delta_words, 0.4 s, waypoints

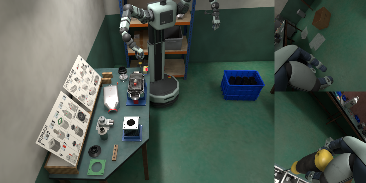R -46 945 1427, -2 100 -6, 95 0 -32, 22, tips 12 20 104, 20 58 106, 5 52 104, -8 36 47. L 658 909 1779, 1 100 1, -8 -1 100, 5, tips 13 -26 104, 13 -52 106, 5 -36 63, -9 -34 56. Base. Camera 2060, -5 68 73, 100 7 0

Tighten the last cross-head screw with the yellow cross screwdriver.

R left 3 down 1 ccw 16 close 15t502521494i498483494m500496498r500499501 L right 0 open 1t500501501i500500500m500500500r500500500 B500500500
